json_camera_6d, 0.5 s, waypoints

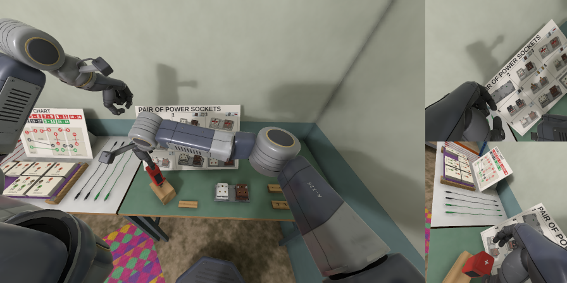R -246 74 532, 1 72 70, -73 -48 50, 62, tips 15 8 124, 23 85 126, 6 86 125, -10 40 66, -21 39 60. L -293 -102 478, 0 71 70, -17 69 -70, 4, tips 17 -33 107, 18 -61 108, 6 -43 74, -10 -40 66, -21 -39 60. Base. Camera 695, 0 -71 -70
{"right": {"position": [-0.246, 0.074, 0.532], "rotation": [-0.689, 0.508, -0.517, -0.725, -0.477, 0.497], "gripper": 0.062, "thumb": [0.015, 0.008, 0.124], "index": [0.023, 0.085, 0.126], "middle": [0.006, 0.086, 0.125], "ring": [-0.010, 0.040, 0.066], "little": [-0.021, 0.039, 0.060]}, "left": {"position": [-0.293, -0.102, 0.478], "rotation": [0.986, 0.115, -0.120, -0.166, 0.695, -0.700], "gripper": 0.004, "thumb": [0.017, -0.033, 0.107], "index": [0.018, -0.061, 0.108], "middle": [0.006, -0.043, 0.074], "ring": [-0.010, -0.040, 0.066], "little": [-0.021, -0.039, 0.060]}, "base": [0.000, 0.000, 0.000]}

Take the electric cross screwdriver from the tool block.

{"right": {"position": [-0.246, 0.082, 0.542], "rotation": [-0.692, 0.504, -0.517, -0.722, -0.483, 0.495], "gripper": 0.062, "thumb": [0.015, 0.008, 0.124], "index": [0.023, 0.085, 0.126], "middle": [0.006, 0.085, 0.125], "ring": [-0.010, 0.041, 0.066], "little": [-0.021, 0.039, 0.060]}, "left": {"position": [-0.292, -0.102, 0.479], "rotation": [0.986, 0.116, -0.118, -0.166, 0.694, -0.701], "gripper": 0.004, "thumb": [0.017, -0.033, 0.107], "index": [0.018, -0.061, 0.108], "middle": [0.006, -0.044, 0.074], "ring": [-0.010, -0.040, 0.066], "little": [-0.021, -0.039, 0.059]}, "base": [0.000, 0.000, 0.000]}
